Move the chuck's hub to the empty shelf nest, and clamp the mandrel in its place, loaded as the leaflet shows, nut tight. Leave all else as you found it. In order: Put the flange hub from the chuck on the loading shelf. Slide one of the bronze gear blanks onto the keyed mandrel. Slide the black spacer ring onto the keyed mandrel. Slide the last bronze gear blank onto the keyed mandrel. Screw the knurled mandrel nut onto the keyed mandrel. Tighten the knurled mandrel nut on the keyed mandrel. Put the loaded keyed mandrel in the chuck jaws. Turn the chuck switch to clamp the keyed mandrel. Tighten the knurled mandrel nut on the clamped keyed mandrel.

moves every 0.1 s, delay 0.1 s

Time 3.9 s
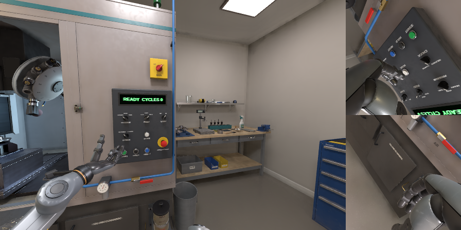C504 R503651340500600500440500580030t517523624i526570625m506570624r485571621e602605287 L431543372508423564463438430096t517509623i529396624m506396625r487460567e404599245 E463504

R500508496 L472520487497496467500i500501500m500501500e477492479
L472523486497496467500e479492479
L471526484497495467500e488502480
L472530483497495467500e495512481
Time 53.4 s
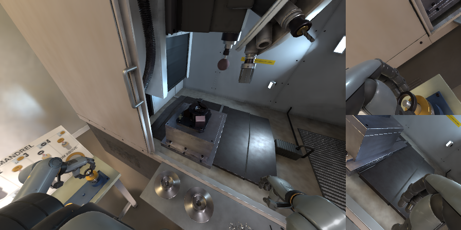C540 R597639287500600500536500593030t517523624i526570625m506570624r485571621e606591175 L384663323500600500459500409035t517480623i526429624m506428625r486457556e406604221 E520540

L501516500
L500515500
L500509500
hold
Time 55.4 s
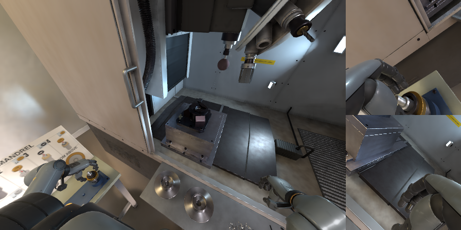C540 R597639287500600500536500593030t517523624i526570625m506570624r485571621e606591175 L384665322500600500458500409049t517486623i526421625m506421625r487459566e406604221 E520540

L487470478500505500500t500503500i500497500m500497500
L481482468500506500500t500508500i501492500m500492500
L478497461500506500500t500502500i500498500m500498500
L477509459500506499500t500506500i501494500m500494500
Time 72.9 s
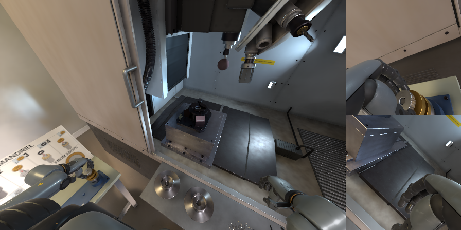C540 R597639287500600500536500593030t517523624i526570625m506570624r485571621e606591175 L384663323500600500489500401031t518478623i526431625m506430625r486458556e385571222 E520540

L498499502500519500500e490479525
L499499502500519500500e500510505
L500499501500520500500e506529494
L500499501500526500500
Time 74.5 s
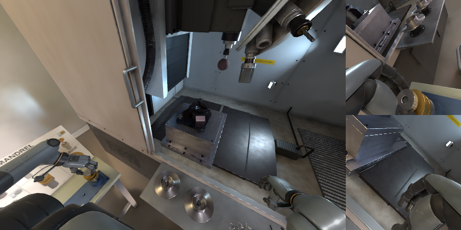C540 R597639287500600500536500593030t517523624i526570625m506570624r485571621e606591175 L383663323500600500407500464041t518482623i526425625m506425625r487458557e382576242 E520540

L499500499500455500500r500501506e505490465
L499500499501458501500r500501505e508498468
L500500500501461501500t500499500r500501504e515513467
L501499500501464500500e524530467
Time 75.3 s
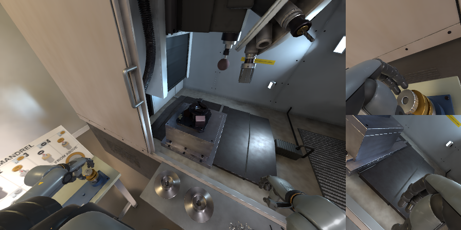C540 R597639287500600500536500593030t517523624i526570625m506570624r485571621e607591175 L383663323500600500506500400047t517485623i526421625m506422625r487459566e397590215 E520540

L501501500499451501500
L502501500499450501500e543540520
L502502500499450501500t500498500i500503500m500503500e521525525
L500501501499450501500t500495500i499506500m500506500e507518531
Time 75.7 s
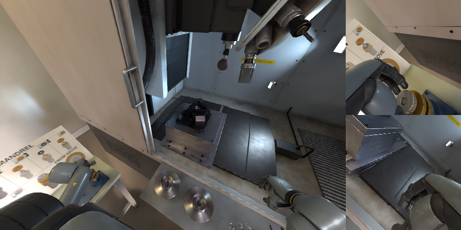C540 R597639287500600500536500593030t517523624i526570625m506570624r485571621e606591175 L383663323501600500571499429047t517485623i526421625m506422625r487459566e421612217 E520540

L500500501499450501500e510519539
L501500501499450501500t500496500i499506500m500506500e511519544
L502500501499451501500t500496500i499506500m500506500e510516547
L501499501499455501500t500501500i499506500m500506500
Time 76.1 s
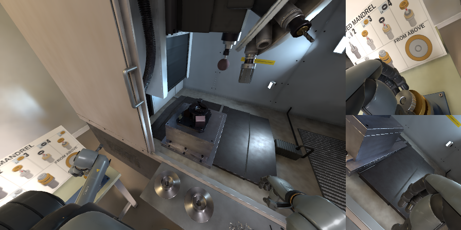C540 R597639287500600500536500593030t517523624i526570625m506570624r485571621e606591175 L383664323500600501600500507036t517481623i526428625m506428625r487459566e427622238 E520540

L501500500499463500500t500501500i500502499m500502499
L502500500498491500500t501495499i500503499m500504498r500500499e502502511
L502500500499522500500t501486498i500504499m500505498r500500497
L500500498500540500500t501483497i499508498m500508497
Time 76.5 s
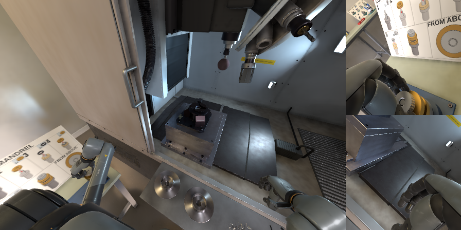C540 R597639286500600500536500593030t517523624i526570625m506570624r485571621e606591174 L383663323500600501591500541034t517481623i526431625m506429625r487459566e430624246 E520540

L500499499500548500500t500486497m500509497r500500497
L500499499500552500500t500486497i499510498m500510497r500500497
L499499500500552500500
L499498500500552500500t499486497r500500497
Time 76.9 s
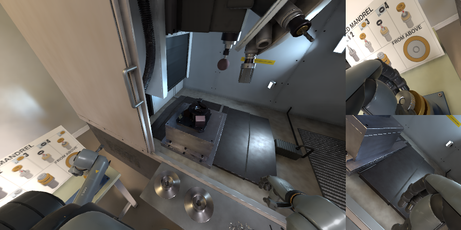C540 R597639287500600500536500593030t517523624i526570625m506570624r485571621e606591175 L383664323500600500597500474031t518478623i525432625m506430625r487459563e421616227 E520540

L499498499501552500500t499485497r500500497e461454469
L498498500501552500500
L498498500501551500500r500499497
L498498500501544499500
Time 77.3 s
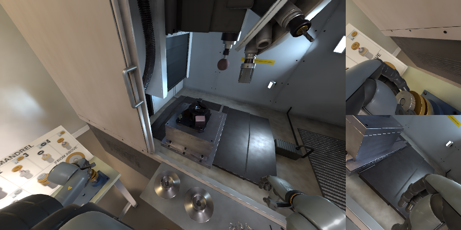C540 R597639287500600500536500593030t517523624i526570625m506570624r485571621e606591175 L384664323500600499549500413031t517479623i525432625m506431625r487459559e403597214 E520540

L498498500501536499500e462447516
L499498501500532500500r500499499e470454523
L499498501500529500500e471448533
L498498501500525500500e477454537
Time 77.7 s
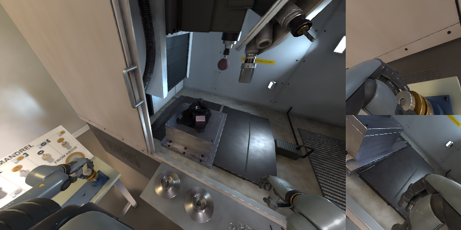C540 R597639287500600500536500593030t517523624i526570625m506570624r485571621e606590175 L384664323500600499487499401031t517479623i525432625m506431625r487458557e383567224 E520540

L497498502500522501500e488477527
L498498502500522501500e499507508
L499498501501524500500e506530497
L500498501500533499500e507537504
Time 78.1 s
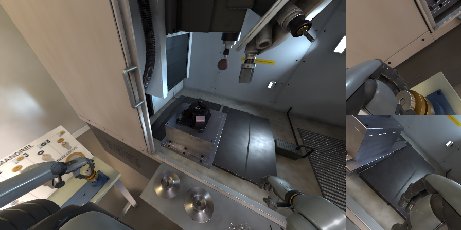C540 R597639287500600500536500593030t517523624i526570625m506570624r485571621e606591174 L383664323499600499454499411031t517479623i525432625m506431625r486458557e381568229 E520540

L500498502500544499500
L500499503500550499500t499487497i500507498m500507497
L500498503500552500500t499489498i500506498m500506498
L500498502500548500500t500496499i500502499m500503499
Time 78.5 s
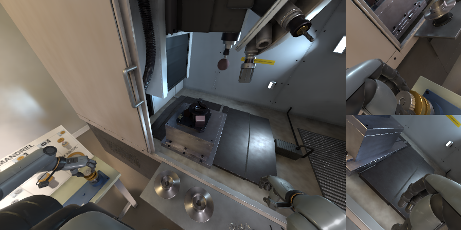C540 R597638287500600500536500593030t517523624i526570625m506570624r485571621e607591175 L384664323500600500414500449031t517479623i525432625m506431625r486458557e382577238 E520540

L500498502500540499500t501500500i500499500m500499500e499501538
L500498502500513500500t500501500m500499500
L500498502500482500500t499501500i500498500m500498500
L500499500500461500500t499502500i500498500m500498500
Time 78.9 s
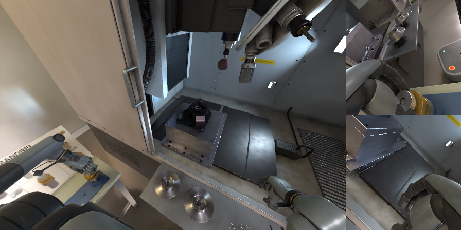C540 R597639286500600500536500593030t517523624i526570625m506570624r485571621e606591174 L383664323500600500400500497034t518481624i526431625m506429625r486458557e382578250 E520540

L499499499500452500500t500504500i500496500m500495500e502492458
L499499499500449500500t500507500i501491500m500493500r500501505
L499499500500449501500t500505500i501493500
L499499501501455501500t500501500r500501505
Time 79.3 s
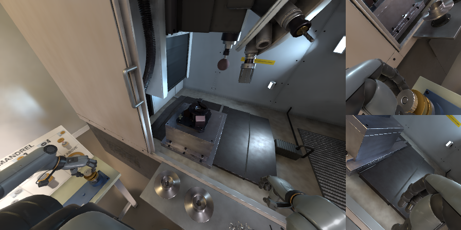C540 R597639287500600500536500593030t517523624i526570625m506570624r485571621e606591175 L383664323500600499431499428046t517486624i526424625m506423625r487458559e383572231 E520540

L500500500501464500500t500498500r500501505e506494476
L501500500501469500500r500501505e517521471
L501500501501468500500e528541468
L501500501501466500500
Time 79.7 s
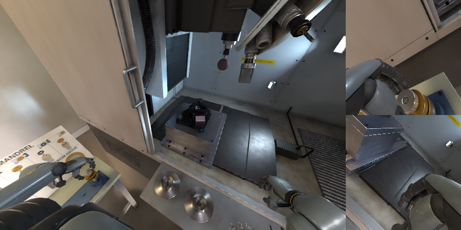C540 R597639287500600500536500593030t517523624i526570625m506570624r485571621e606591175 L383664323500600499473499404048t517486624i526421625m506421625r487460564e385574222 E520540

L501501500501464501500r500500501
L501501500500460501500
L501501500499454501500
L501502500499449501500
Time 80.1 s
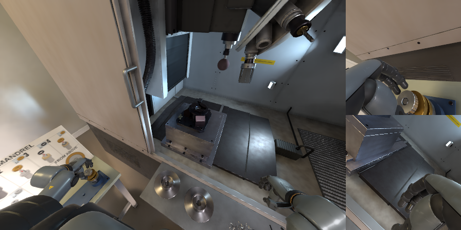C540 R597639287500600500536500593030t517523624i526570625m506570624r485571621e606591175 L383663323501600501529500404047t517485624i526421625m506421625r487460566e405597213 E520540

L502502500499448501500i500501500m500501500e541540525
L502502501499448501500t500495500i500505500m500506500e520526531
L500501501499448501500e510521538
L500501500498448500500i500505500m500506500e509519544
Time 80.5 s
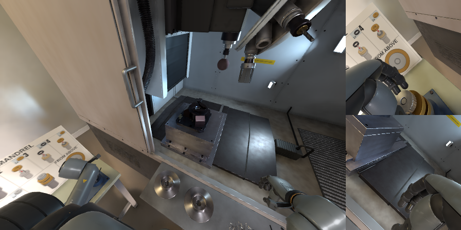C540 R597639287500600500536500593030t517523624i526570625m506570624r485571621e606591175 L383663323501600501588500452045t517484624i526423625m506423625r487460567e423615222 E520540

L501501501498449500500t500496500i499505500m500506500e509517549
L502500501498452501500t500501500i500505500m500506500
L502499501498457501500i499505500m500501500e515512548
L503500501498470500500t500499500i500501500m500502499
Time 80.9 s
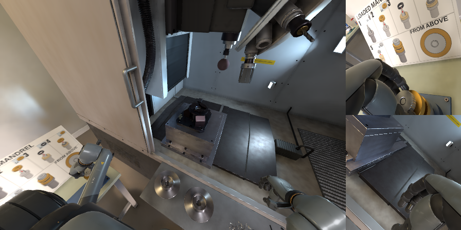C540 R597639287500600500536500593030t517523624i526570625m506570624r485571621e606591175 L383663323500600501596499526035t517481624i526429625m506430625r487460567e428623241 E520540

L502500501499487500500t500491499i500503499m500505498r500500499
Lt501485497i500506498m500508497r500500497
Lt501484497i499507498m500509497
Lm500510497r500500497
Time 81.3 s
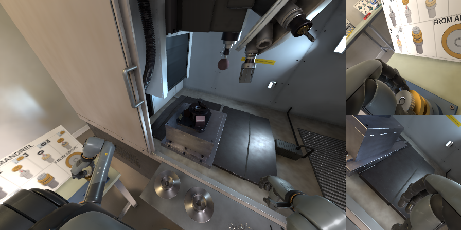C540 R598639287500600500536500593030t517523624i526570625m506570624r485571621e607591175 L383663323500600501586500551032t517478623i526431624m506429625r487460565e431625250 E520540

Li499508498m500511497r500500497
L501499500499510500500t501486497r500500497
L500499500500526500500r500500497
L499499499501539500500m500510497r500500497e481488456
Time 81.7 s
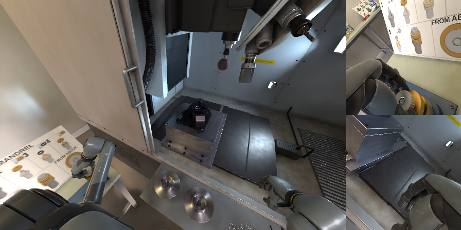C540 R597639287500600500536500593030t517523624i526570625m506570624r485571621e606591174 L383663323500600500589500546031t517478623i526431624m506430625r487460562e431624248 E520540

L500499499501547500500t500487497i499507499m500509497
L500499499500551500500t500485497m500510497r500499497
L500498500500552500500e469467452
L499498500501552500500
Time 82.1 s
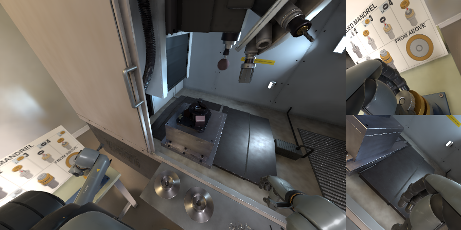C540 R597639287500600500536500593030t517523624i526570625m506570624r485571621e606591175 L383664323500600499598500480031t517478623i526431625m506430625r487459559e421617228 E520540

L499498500501552499500r500499499
L498498500501552499500e456447477
L498498500501552500500
L498498500501546500500
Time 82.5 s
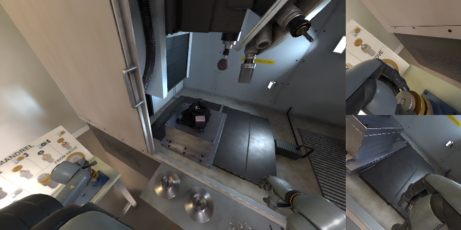C540 R597639287500600500536500593030t517523624i526570625m506570624r485571621e606591175 L384664323500600499555499416031t517479624i525432625m506431625r487458557e404598215 E520540

L498498501501538499500e460443516
L498497501501533499500e468449523
L499497501501530500500e471448532
L499498502501526500500e476451538
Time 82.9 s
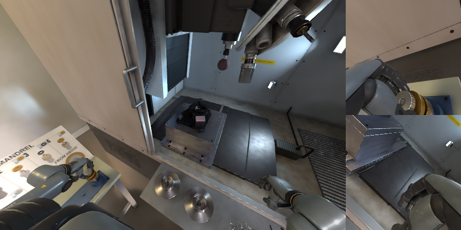C540 R597639287500600500536500593030t517523624i526570625m506570624r485571621e606591175 L384664323500600499496499400031t517479624i525432625m506431625r487458557e386573220 E520540

L498498502500521500500e486468530
L498497502500520501500e496495513
L499497502500521500500e503520499
L499498501500524499500e506531497
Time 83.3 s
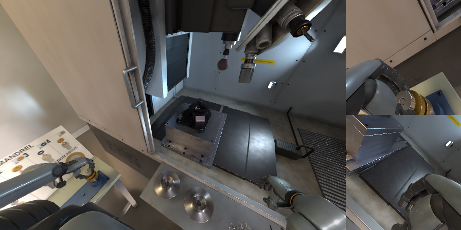C540 R597639287500600500536500593030t517523624i526570625m506570624r485571621e606591174 L383664323499600499462499408031t517479624i525432625m506431625r487458557e380561231 E520540

L499498501501535500500
L500498502501546500500
L500498503500550499500t499487498i500505499m500508497r500499500
L500498503500550499500t499492498i500503499m500505498
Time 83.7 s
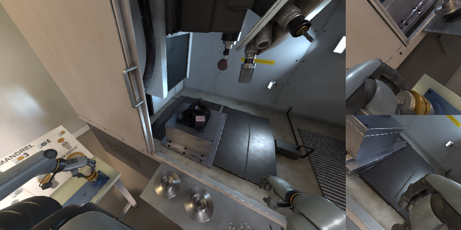C540 R597639287500600500536500593030t517523624i526570625m506570624r485571621e606591175 L383664323499600500421499438031t517479624i525432625m506431625r487458557e382574235 E520540

L500498502500546500500t500497500i500501500m500502500r500501500e498505542
L500498502500534500500t500501500i500499500m500499500r500501500
L500498502500504500500t500501500i500499500m500499500
L500498501500474500500t500502500i500498500m500498500
